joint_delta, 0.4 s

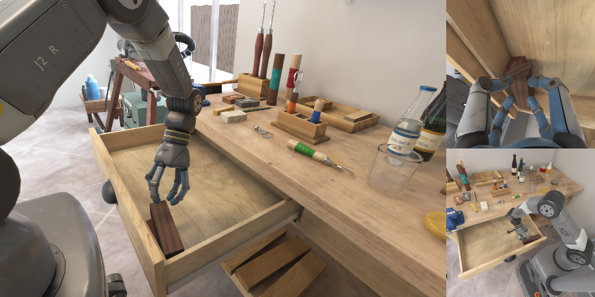R joints -30 45 98 -4 65 91, 284 136 818, -39 -30 -87, 53 -85 5, 37, tips 0 -26 122, 25 0 122, 0 25 122, -25 0 122. Torso joints 175. Camera 132 -266 1177, 54 70 -47, 81 -58 7

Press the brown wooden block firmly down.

R526655291543687502495t500500501i500500501m500499501r500500501
